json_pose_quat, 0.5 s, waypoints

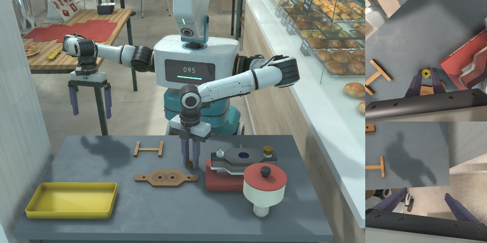R 343 -340 94, 14 1 -99, 8 -100 0, 128. L 441 92 18, 0 0 -100, 25 97 0, 27. Base. Camera 1384 386 788, -81 -27 -52, -31 95 -3
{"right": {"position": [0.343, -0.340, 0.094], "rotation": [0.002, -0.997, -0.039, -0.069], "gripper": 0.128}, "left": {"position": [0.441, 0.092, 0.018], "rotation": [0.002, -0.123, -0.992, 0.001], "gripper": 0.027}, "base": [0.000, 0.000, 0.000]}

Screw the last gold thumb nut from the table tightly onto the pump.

{"left": {"position": [0.457, 0.139, 0.130], "rotation": [-0.002, -0.008, -1.000, 0.003], "gripper": 0.016}}
